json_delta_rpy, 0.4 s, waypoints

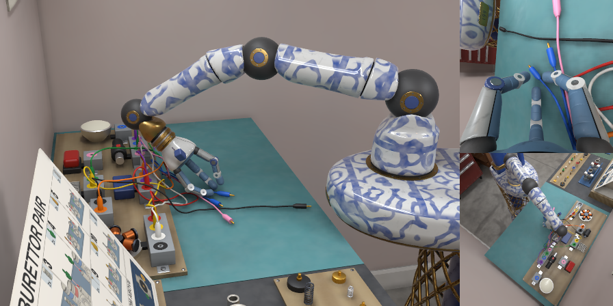R 496 -33 847, -73 13 -67, 65 -13 -74, 24, tips 0 -20 147, 17 10 146, -17 10 146. Base. Camera 407 1186 1476, 4 -91 -41, -100 -4 1

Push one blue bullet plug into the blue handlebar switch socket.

{"arm": {"position": {"x": -7.7, "y": 0.7, "z": -26.5}, "rotation": {"roll": 0.2, "pitch": 0.1, "yaw": -0.1}, "thumb": {"thumb_x": 0.0, "thumb_y": -0.7, "thumb_z": -0.4}, "index": {"index_x": 0.5, "index_y": 0.5, "index_z": 0.3}, "middle": {"middle_x": -0.6, "middle_y": 0.6, "middle_z": 0.1}}}
